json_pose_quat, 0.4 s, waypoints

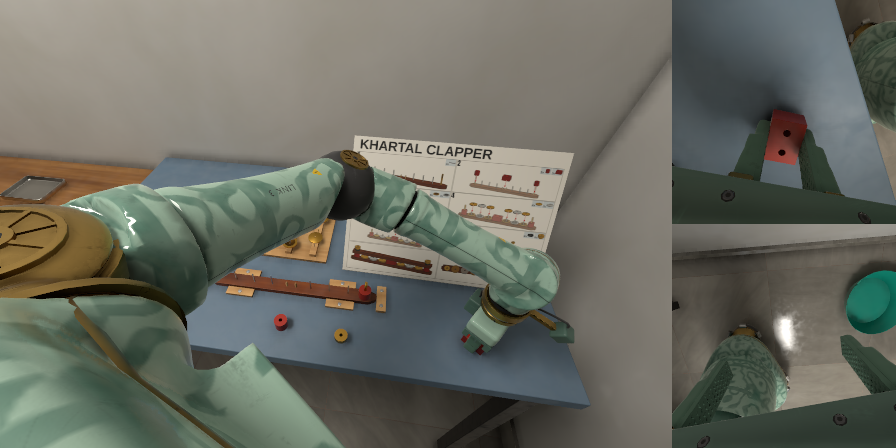R 47 -493 764, -1 0 -100, -72 -69 1, 110. L 477 27 837, 1 0 -100, -100 7 -1, 29. Base. Head 43 46. Camera 116 55 1402, 51 48 -72, 68 -73 0
{"right": {"position": [0.047, -0.493, 0.764], "rotation": [0.001, 0.920, -0.392, -0.005], "gripper": 0.110}, "left": {"position": [0.477, 0.027, 0.837], "rotation": [0.005, -0.682, 0.731, -0.003], "gripper": 0.029}, "base": [0.000, 0.000, 0.000], "head": [0.752, 0.798]}

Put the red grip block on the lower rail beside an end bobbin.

{"left": {"position": [0.465, 0.054, 0.889], "rotation": [0.006, -0.702, 0.712, -0.002], "gripper": 0.019}, "head": [0.750, 0.798]}
